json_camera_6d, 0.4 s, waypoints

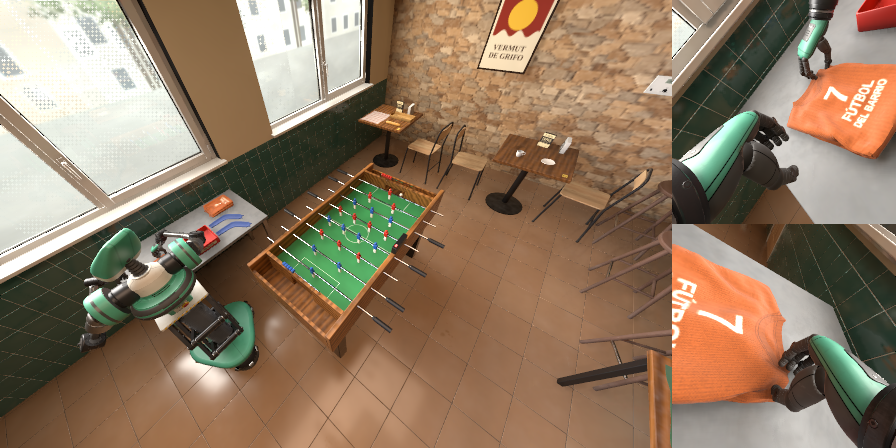R -1388 251 1794, 5 67 74, -92 32 -23, 32, tips 16 26 123, 21 72 125, 4 73 125, -12 70 122, -28 72 109. L -1445 391 1534, 6 66 75, 42 67 -61, 41, tips 15 -19 124, 21 -75 125, 4 -75 125, -13 -75 122, -27 -77 109. Base. Camera 1436, -6 -67 -74
{"right": {"position": [-1.388, 0.251, 1.794], "rotation": [0.395, 0.667, -0.631, -0.917, 0.324, -0.231], "gripper": 0.032, "thumb": [0.016, 0.026, 0.123], "index": [0.021, 0.072, 0.125], "middle": [0.004, 0.073, 0.125], "ring": [-0.012, 0.070, 0.122], "little": [-0.028, 0.072, 0.109]}, "left": {"position": [-1.445, 0.391, 1.534], "rotation": [0.904, -0.353, 0.241, 0.424, 0.666, -0.613], "gripper": 0.041, "thumb": [0.015, -0.019, 0.124], "index": [0.021, -0.075, 0.125], "middle": [0.004, -0.075, 0.125], "ring": [-0.013, -0.075, 0.122], "little": [-0.027, -0.077, 0.109]}, "base": [0.000, 0.000, 0.000]}

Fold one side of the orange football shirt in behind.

{"right": {"position": [-1.388, 0.253, 1.796], "rotation": [0.395, 0.667, -0.632, -0.917, 0.324, -0.232], "gripper": 0.000, "thumb": [0.019, 0.060, 0.110], "index": [0.020, 0.051, 0.119], "middle": [0.004, 0.061, 0.121], "ring": [-0.012, 0.066, 0.122], "little": [-0.028, 0.068, 0.109]}, "left": {"position": [-1.446, 0.391, 1.534], "rotation": [0.904, -0.354, 0.241, 0.424, 0.666, -0.614], "gripper": 0.041, "thumb": [0.015, -0.019, 0.124], "index": [0.021, -0.075, 0.125], "middle": [0.004, -0.075, 0.125], "ring": [-0.013, -0.075, 0.122], "little": [-0.027, -0.077, 0.109]}, "base": [0.000, 0.000, 0.000]}
